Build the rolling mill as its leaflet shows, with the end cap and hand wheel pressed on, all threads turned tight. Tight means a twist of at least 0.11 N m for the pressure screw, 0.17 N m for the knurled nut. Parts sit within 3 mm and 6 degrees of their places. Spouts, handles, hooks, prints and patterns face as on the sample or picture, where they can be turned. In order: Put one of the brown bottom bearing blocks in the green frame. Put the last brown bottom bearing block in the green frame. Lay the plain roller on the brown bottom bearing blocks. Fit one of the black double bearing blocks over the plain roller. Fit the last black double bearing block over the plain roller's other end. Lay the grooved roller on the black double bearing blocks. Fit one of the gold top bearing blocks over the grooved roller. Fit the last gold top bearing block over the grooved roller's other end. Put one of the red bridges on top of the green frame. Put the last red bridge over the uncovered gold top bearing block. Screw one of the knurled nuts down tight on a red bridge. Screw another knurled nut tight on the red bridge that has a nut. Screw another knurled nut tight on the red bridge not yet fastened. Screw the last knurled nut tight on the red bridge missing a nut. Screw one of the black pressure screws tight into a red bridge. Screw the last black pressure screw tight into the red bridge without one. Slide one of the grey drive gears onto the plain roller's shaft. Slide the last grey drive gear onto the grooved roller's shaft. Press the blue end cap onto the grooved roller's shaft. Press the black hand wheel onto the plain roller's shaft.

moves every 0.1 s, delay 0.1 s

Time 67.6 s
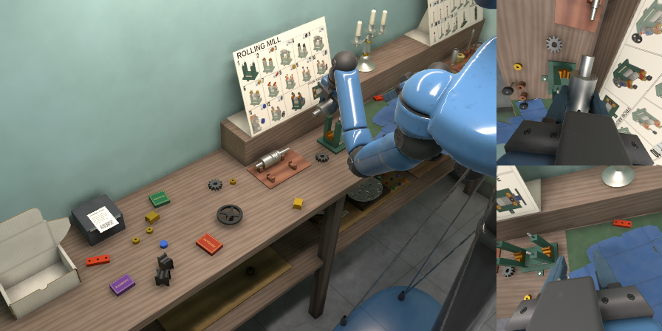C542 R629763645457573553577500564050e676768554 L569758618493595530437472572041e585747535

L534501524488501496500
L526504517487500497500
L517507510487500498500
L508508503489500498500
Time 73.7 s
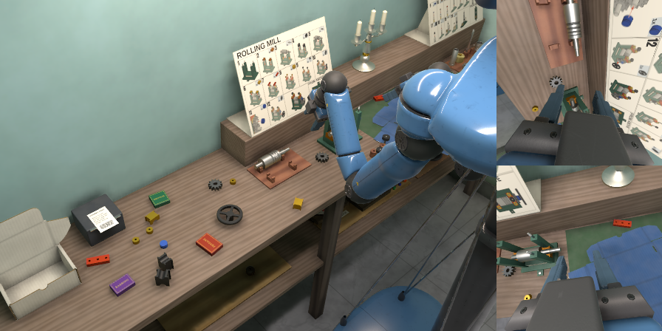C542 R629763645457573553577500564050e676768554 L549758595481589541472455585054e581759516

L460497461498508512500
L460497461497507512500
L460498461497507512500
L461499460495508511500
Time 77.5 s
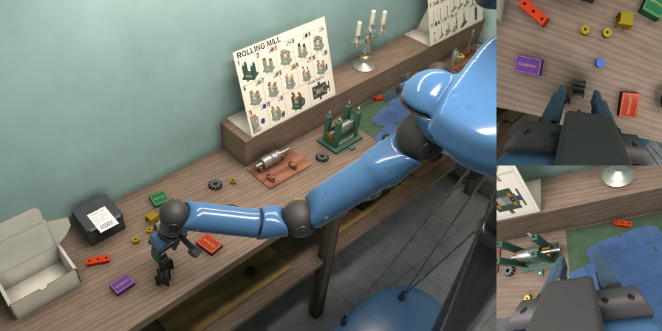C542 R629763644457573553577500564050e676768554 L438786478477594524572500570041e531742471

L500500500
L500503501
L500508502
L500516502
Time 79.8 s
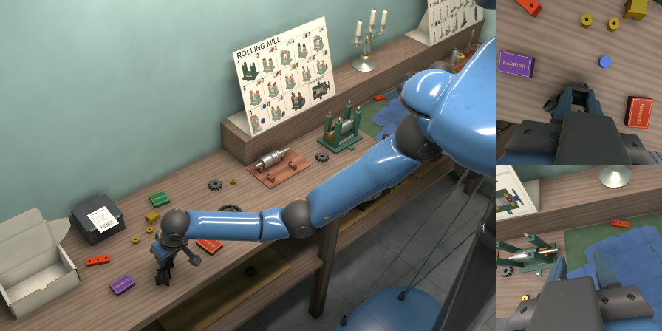C542 R631763646457573553577500564050e676768554 L438796480477594524572500570026e532742472

R520500515 L518467518
R519500515 L525466525500501500500
R515500512 L530467531
R509500507 L532469533501501500500
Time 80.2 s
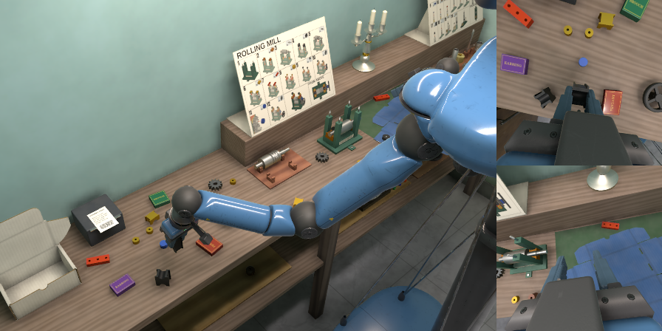C542 R639763653456573553577500564050e677768558 L447781488476594524572501569026e537747475

R504499503 L532470534501501501500
L532470534
L532469534501501503500
L531469534502501507500
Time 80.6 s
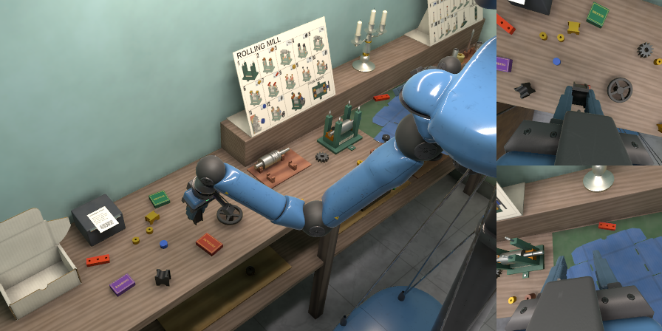C542 R640763654457573553577500564050e677768560 L461768503475594525572501569026e544753481

L531468535503501510500
L530468535504501512500
L530469535505501513500
L531470536506501513500
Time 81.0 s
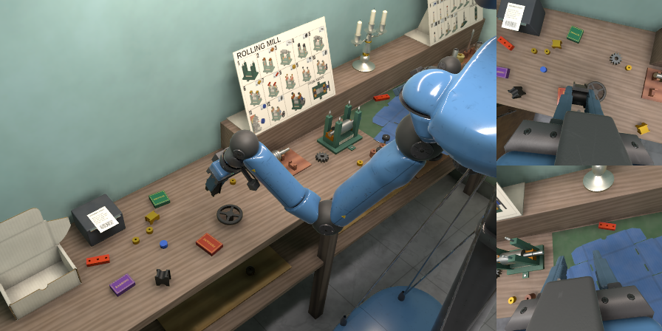C542 R640763654457573553577500564050e677768559 L475754518460587529572510568026e553758487

L532475537507501510500
L534481537507502507500
L536488539507502504500
L537494540507502501500
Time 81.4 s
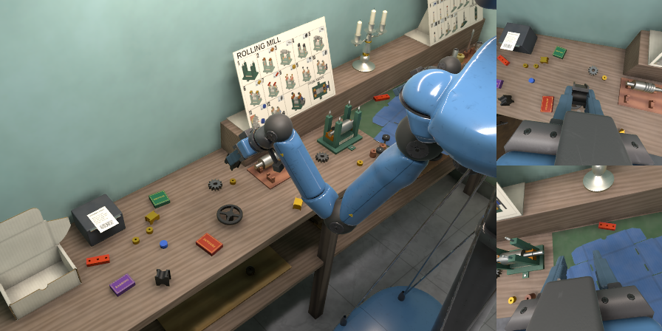C542 R640763654457573553577500564050e677768559 L489745535449577538572514568026e563762491

L539498540506502499500
L539499540506502498500
L539499541506502497500
L539499541505502496500
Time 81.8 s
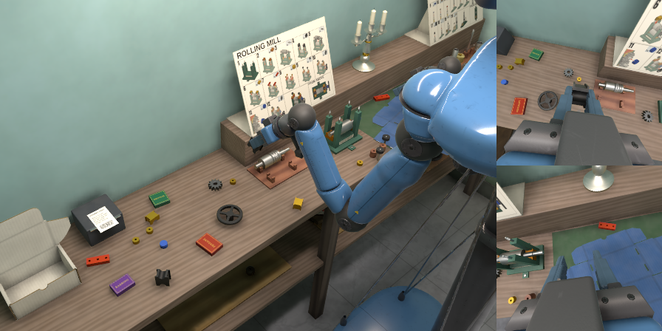C542 R640763654457573553577500564050e677768559 L506744553451574546573506568026e572764495

L540500540504502495500
L540501539503502495500
L540503539501502494500
L540505539500502493500
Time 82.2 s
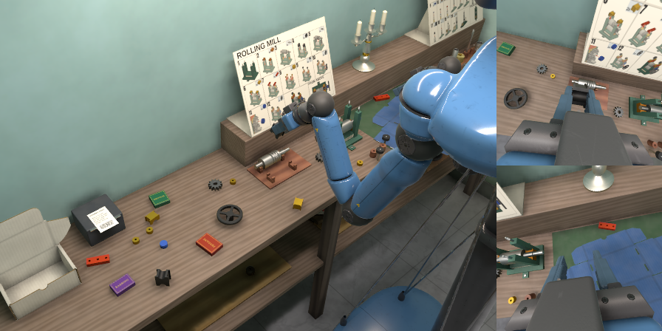C542 R640763654457573553577500564050e677768559 L524745571458575551575497566026e577764501

L539507538498502493500
L539509537496502493500
L539510537495502493500
L539511537494501494500
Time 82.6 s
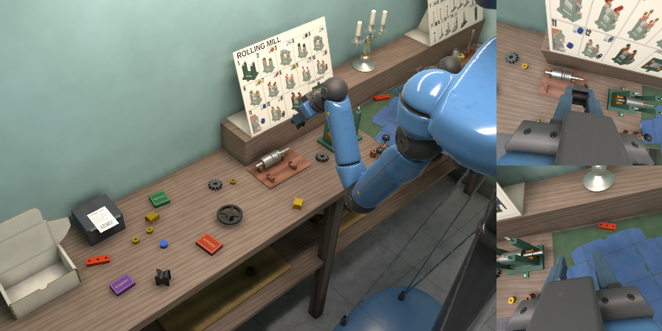C542 R640763654457573553577500564050e677768559 L542749588468582548576492564026e581761510

L540511537493501495500
L539510536493501495500
L539510536492501496500
L538510535492501497500
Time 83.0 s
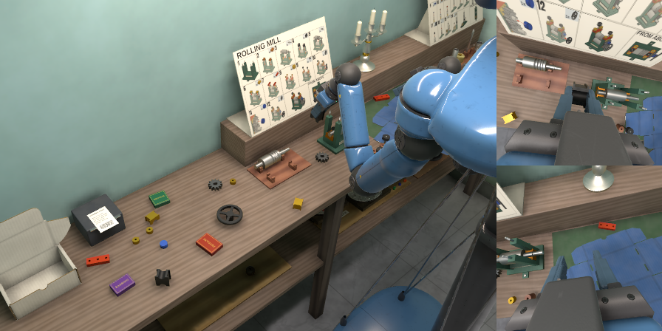C542 R641763654457573553577500564050e677768559 L559754605475589539576494564026e585756522

L535509532492501497500
L530508528493501498500
L522505520495501499500
L513502512497500500500
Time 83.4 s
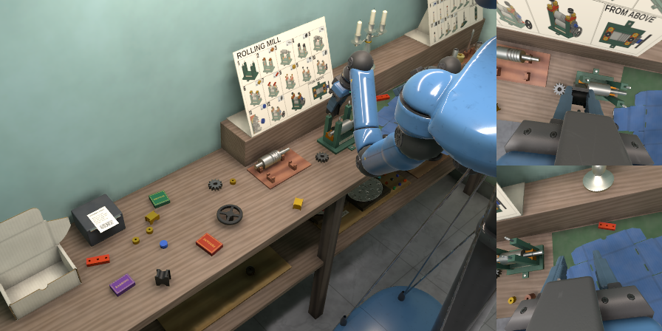C542 R641763654457573553577500564050e677768559 L574759619478594527577499564026e591748535

L505500505499500500500
hold
hold
hold
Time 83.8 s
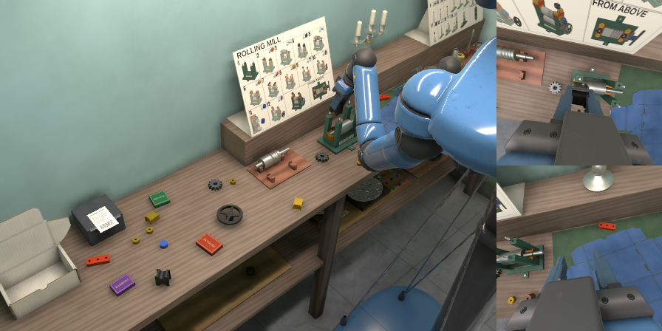C542 R641763654457573553577500564050e677768559 L576759621478594526577500564026e592745538

L500502500
L500505500
L499510499
L499514499
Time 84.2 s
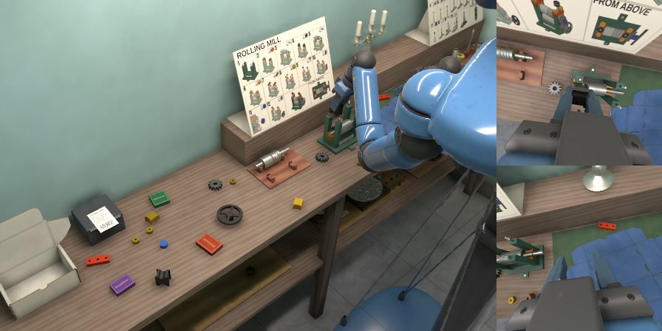C542 R641763654457573553577500564050e677768559 L576761621478594526577500564026e592746537

L500514499
L500514499
L500517500
L500520500
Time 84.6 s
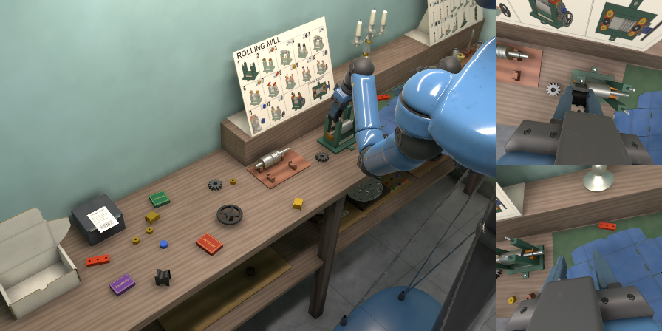C542 R641763654457573553577500564050e677768559 L576768621479594526577500564026e592748535

L500524499
L500525499
L500521499
L500516499
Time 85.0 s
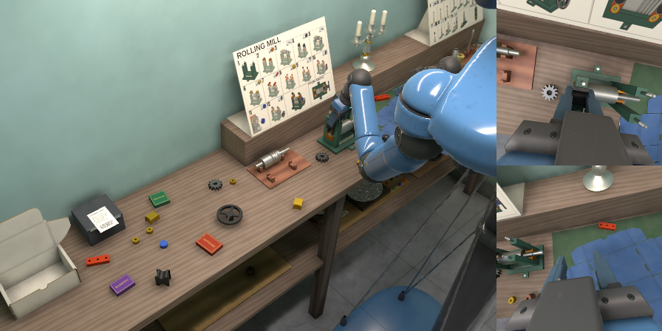C542 R641763654457573553577500564050e677768559 L576779621478594526577500564026e593751531

L500510499
L500504499
L500500499
hold
hold
L500500499500500500523
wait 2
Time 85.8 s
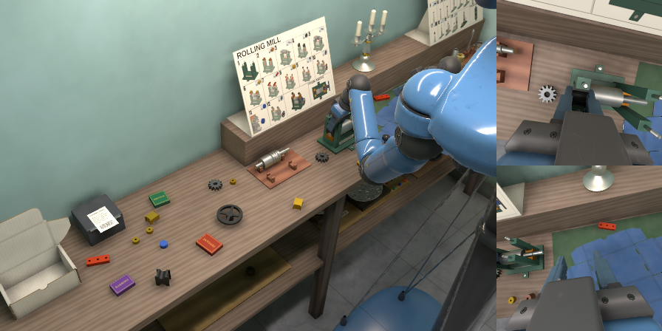C542 R641763654457573553577500564050e677768559 L576783621478594526577500564026e593752530

hold
hold
hold
L500498500
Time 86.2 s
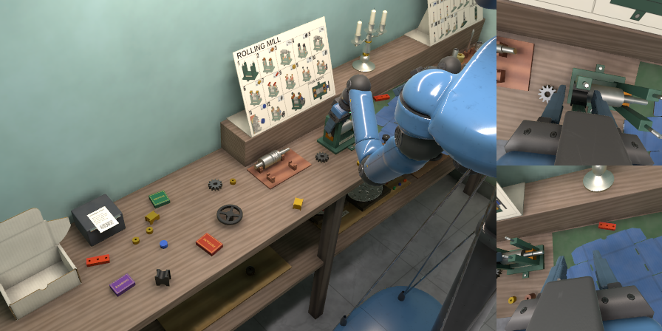C542 R641763654457573553577500564050e677768559 L575783621478594526577500564049e593752530

L500494500
L500485500
L501474501
L500464500
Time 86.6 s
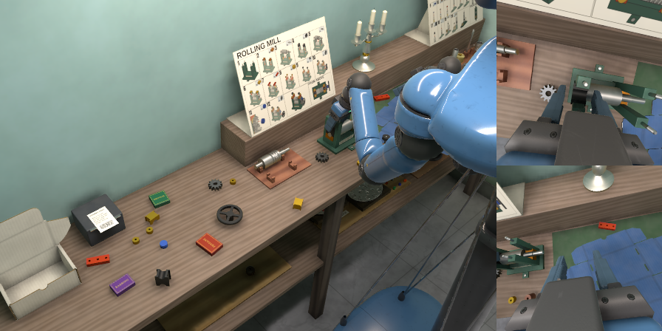C542 R641763654457573553577500564050e677768559 L575780621478594526577500564049e593751530

L498457498501499500500
L493458492503497500500
L486468484504496500500
L477479476506496500500
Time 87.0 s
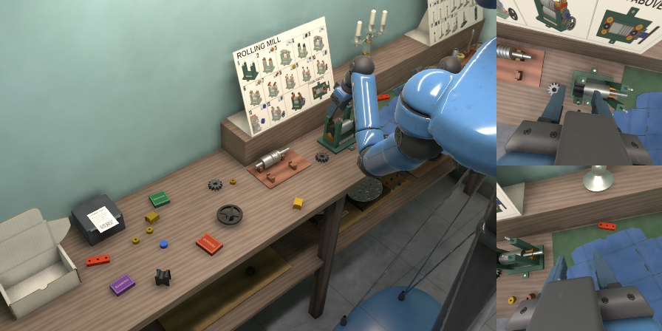C542 R641763654457573553577500564050e677768559 L574763620478593528576499565049e592748534

L469490468507495501500
L464497463507494501500
L463499461506494501500
L463500460505494502500
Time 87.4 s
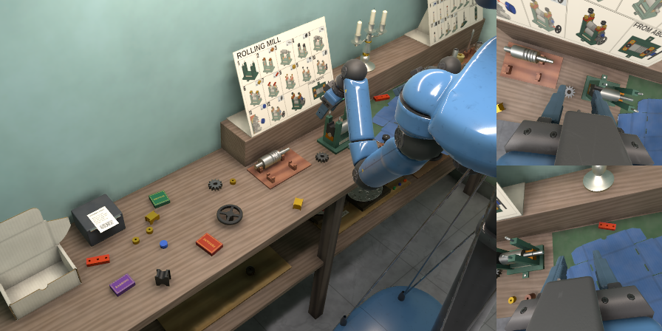C542 R641763654457573553577500564050e677768559 L562757606475590536570492570049e587755525

L463500461505494503500
L463499461504494503500
L463499460503493503500
L462500459502493503500
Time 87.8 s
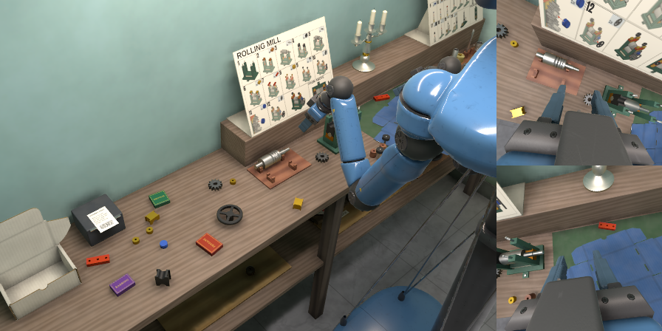C542 R641763654457573553577500564050e677768559 L545756589468586540564488576049e583761511

L462500459502494503500
L463500459501494503500
L463500459500493503500
L463500459499493503500
